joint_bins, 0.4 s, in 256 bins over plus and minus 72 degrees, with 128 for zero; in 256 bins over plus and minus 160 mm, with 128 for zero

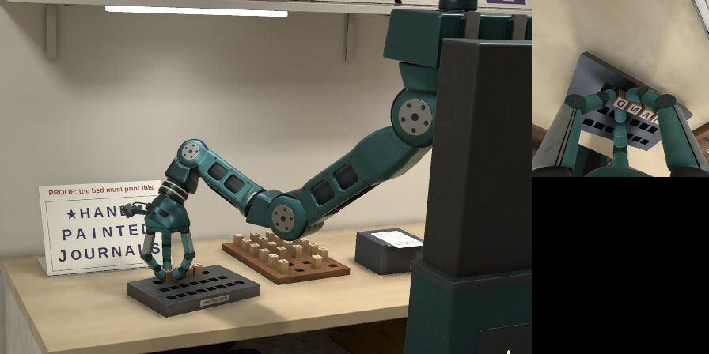R joints -29 43 70 37 -99 116, 510 309 46, 0 -3 -100, 24 -97 3, 20, tips 0 -17 152, 16 9 152, -16 9 152. Torso joints 623. Base. Camera -1148 892 649, 88 -42 -22, -42 -90 5

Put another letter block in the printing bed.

128 128 128 128 128 128 45 128 125 128 130 129 128 126 129 128 128 128 128 128
